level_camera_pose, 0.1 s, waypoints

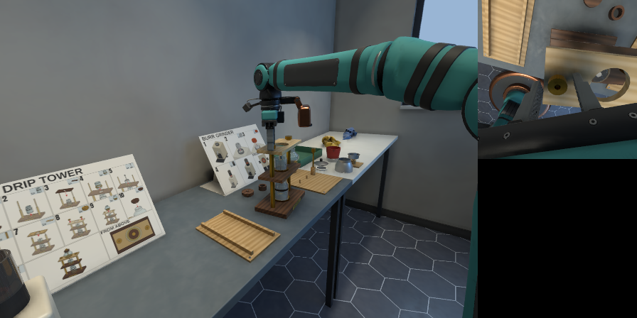R 102 178 743, 0 100 0, 23 0 97, 46. Camera 443, -2 29 96, 100 6 0
R525544436500600500523500597046

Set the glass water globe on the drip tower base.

R526538436500600500522500597046
